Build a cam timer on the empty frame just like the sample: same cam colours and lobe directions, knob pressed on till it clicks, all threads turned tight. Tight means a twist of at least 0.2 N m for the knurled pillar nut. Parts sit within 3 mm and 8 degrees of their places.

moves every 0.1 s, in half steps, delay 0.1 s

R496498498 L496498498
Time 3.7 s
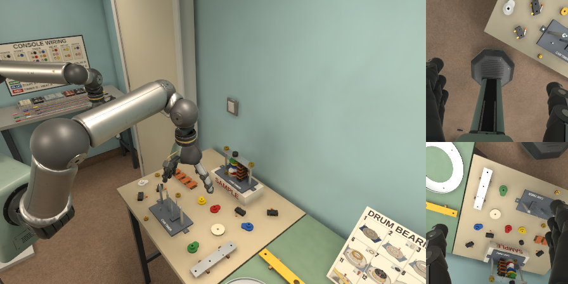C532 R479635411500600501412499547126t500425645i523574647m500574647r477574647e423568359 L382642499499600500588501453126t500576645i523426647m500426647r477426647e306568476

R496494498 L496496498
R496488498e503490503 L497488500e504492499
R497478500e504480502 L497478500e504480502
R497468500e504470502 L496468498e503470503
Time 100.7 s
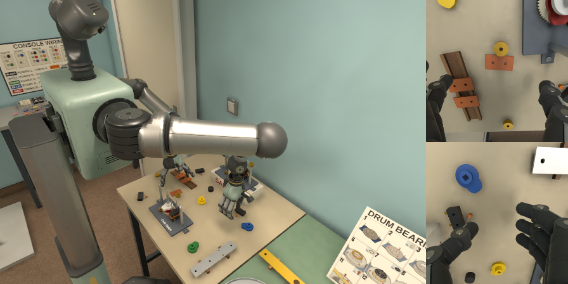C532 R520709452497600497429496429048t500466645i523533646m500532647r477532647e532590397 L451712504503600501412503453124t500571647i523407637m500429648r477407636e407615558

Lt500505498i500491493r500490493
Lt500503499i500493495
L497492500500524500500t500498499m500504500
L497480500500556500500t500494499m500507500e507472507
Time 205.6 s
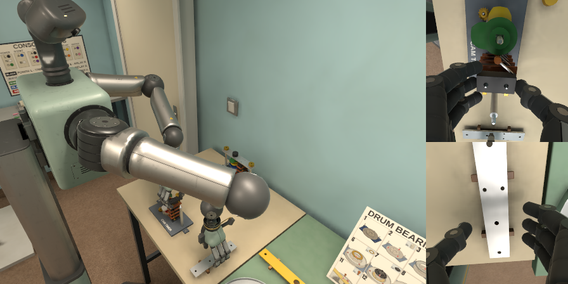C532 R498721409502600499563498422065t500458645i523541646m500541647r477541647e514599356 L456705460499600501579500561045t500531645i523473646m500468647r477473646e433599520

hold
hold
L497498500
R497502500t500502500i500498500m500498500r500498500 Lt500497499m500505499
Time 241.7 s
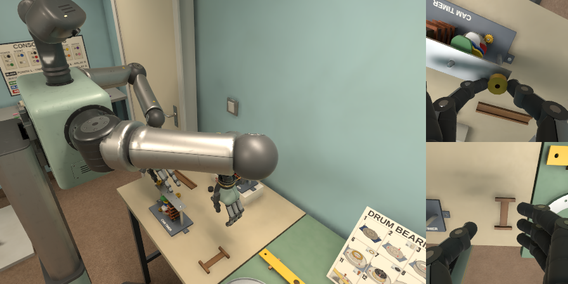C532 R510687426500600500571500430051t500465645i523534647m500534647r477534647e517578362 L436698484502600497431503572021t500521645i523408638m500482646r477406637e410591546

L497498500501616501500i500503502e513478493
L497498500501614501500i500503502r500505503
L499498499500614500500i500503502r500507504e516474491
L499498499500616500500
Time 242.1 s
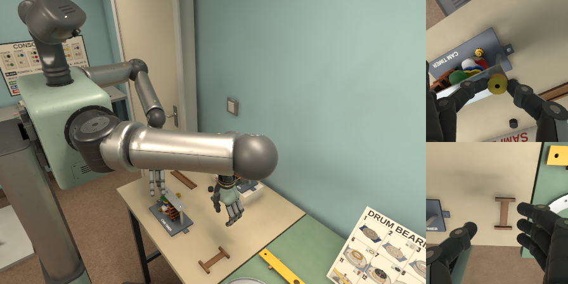C532 R510687426500600500571500430051t500465645i523534647m500534647r477534647e517578362 L436698484499600497512503599021t500521645i523412641m500482646r477414641e414587544

L497498497500614500500i500501500
L497498497500612500500e522474483
L497498497500614500500i500501500r500502501
L497498497501616499500i500503502
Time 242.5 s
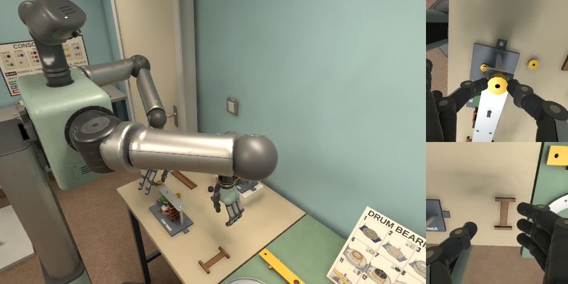C532 R510687426500600500571500430051t500465645i523534647m500534647r477534647e517578362 L436698484497600498583504556021t500521645i523415642m500482646r477419644e418581541

L497498497501616499500i500505502
L499496499500614500500e519472480
L499498499500616500500e512494486
L499498499501614499500i500503501r500501500
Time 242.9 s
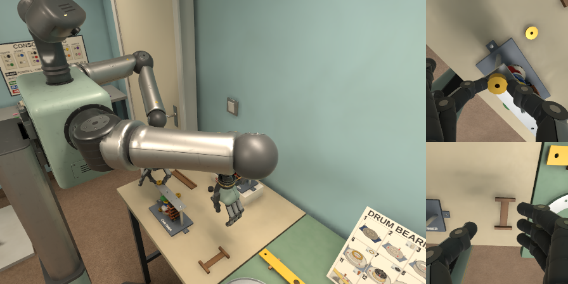C532 R510687426500600500571500430051t500465645i523534647m500534647r477534647e517578362 L436698484496600501596504473021t500520645i523420644m500482647r477420645e422578537

L497496500500614500500e505500493
L496498498500616500500e500504500
L496498498500616500500r500501500
L497498500501614499500e497508503
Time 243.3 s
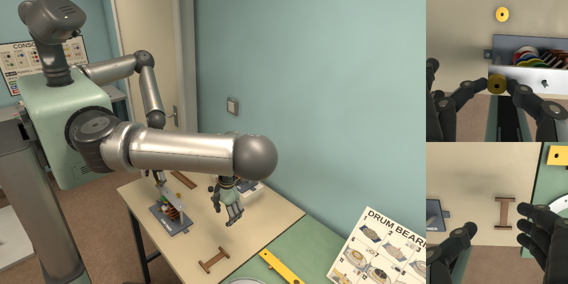C532 R510687426500600500571500430051t500465645i523534647m500534647r477534647e517578362 L436698484498600503541503409021t500520645i523422645m500482647r477421645e423577536

L499498499501614499500
L499498499500614500500
L499498499500616500500
L499498499500608500500
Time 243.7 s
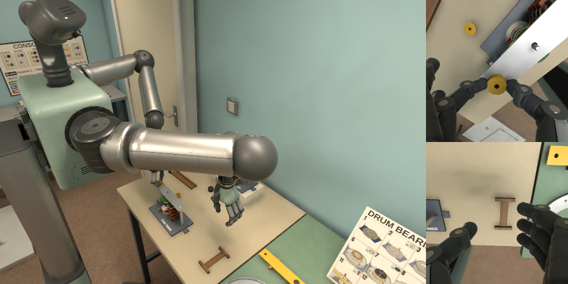C532 R510687426500600500571500430051t500465645i523534647m500534647r477534647e517579362 L436698484502600503457503410021t500520645i523422645m500482647r477422645e423575535

L499498499500566500500
L499496499500522500500
hold
L499498499
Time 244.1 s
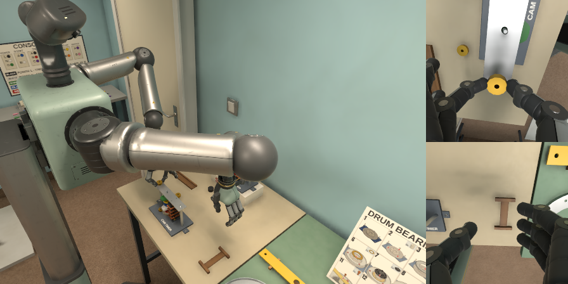C532 R510687426500600500571500430051t500465645i523534647m500534647r477534647e517579362 L436698484502600502424503435021t500520645i523422645m500482647r477422645e423574535

Lt500492497m500513495
Lt500497499m500504499
L499498499500494500500t500501500m500499500
L499498499500490500500
L499498499500482500500t500501500
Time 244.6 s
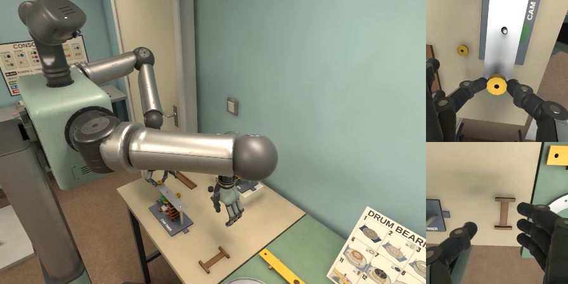C532 R510687426500600500571500430051t500465645i523534647m500534647r477534647e517579362 L436698484502600502426503433023t500521645i523422645m500480647r477422645e423574535

L499498501499446499500t500501500m500499500
L497498503499406499500t500503500m500498500
L494500503500388500500t500505500i500492496m500495500r500492496
L496500501500386500500t500504500i500486492m500497500r500486493
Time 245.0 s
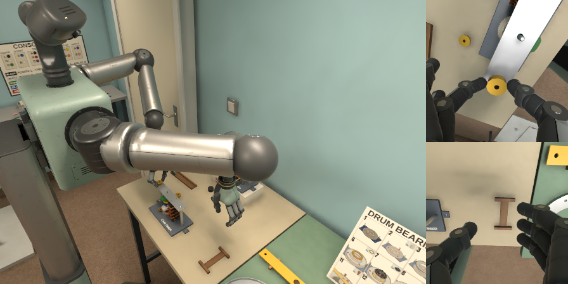C532 R510687426500600500571500430051t500465645i523534647m500534647r477534647e517579362 L437698484501600503468503405027t500523645i523422645m500478647r477422645e422578537

Re501498504 L497500500500386500500i500486492r500486492e494520508
L497498500500384500500i500487492r500484490
L497498500500384500500i500490493r500488491
L496500501499386499500i500491494r500491493
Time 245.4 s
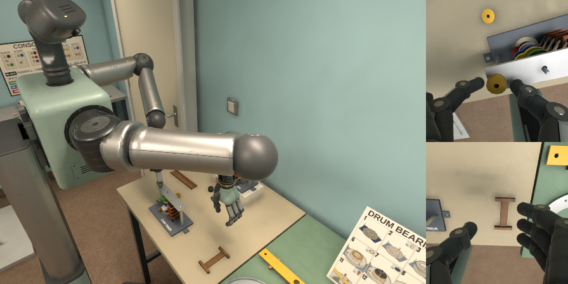C532 R510687426500600500571500430051t500465645i523534647m500534647r477534647e517578362 L436698484498600503551504414033t500526645i523406636m500476647r477404635e420583539

L496500501499386499500i500494495e484520512
L496500501500386500500i500496496
L497498500500388500500
L497500500500386500500r500499499
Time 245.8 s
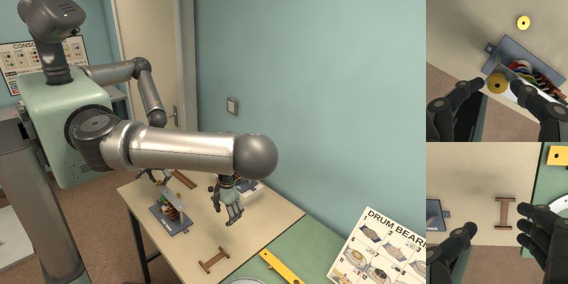C532 R510687426500600500571500430051t500465645i523534647m500534647r477534647e517578362 L436698484496600501598504483033t500526645i523399630m500476647r477398630e416588542

L497500500500386500500
L497498500500386500500i500500501e483522511
L497498500499386499500
L496500501499386499500i500500501e480518510
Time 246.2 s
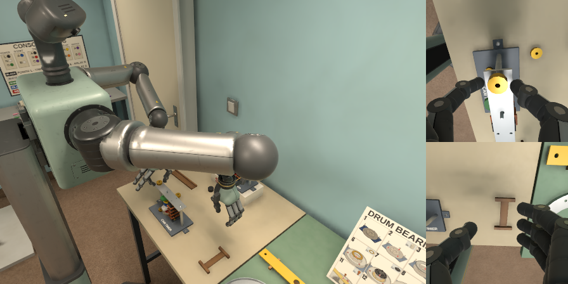C532 R510688426500600500571500430051t500465645i523534647m500534647r477534647e517578362 L436698484497600498577504564033t500526645i523397629m500476647r477398629e411593546

L497498500500388500500
L497498500500386500500
L497500500500386500500i500499499
L496500501500386500500i500498498e487516507
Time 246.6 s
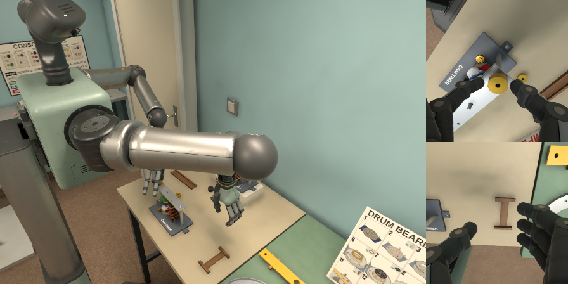C532 R510687426500600500571500430051t500465645i523534647m500534647r477534647e517578362 L436698484499600496502504600033t500526645i523399631m500476647r477398629e407598547

L499498501500384497500e499496501
L497498500499386499500e504492496
L496500498499386499500
L497500500500386500500e506500497
